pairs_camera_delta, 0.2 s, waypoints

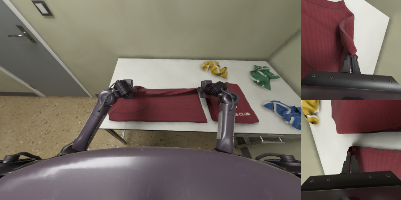R 359 -79 742, 1 -10 99, -1 99 10, 2. L -125 -70 667, 1 -10 100, 1 -100 -10, 3. Base. Head 0 57. Camera 1452, 0 -54 -84

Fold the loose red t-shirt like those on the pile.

R: position x=+0 y=+8 z=+0 rotation rx=+1.0 ry=+0.0 rz=+0.0 grip=-2 | L: position x=+1 y=+20 z=-1 rotation rx=+0.0 ry=+0.1 rz=+0.1 grip=-2 | base forward=+0 left=+0 turn_left=+0.0
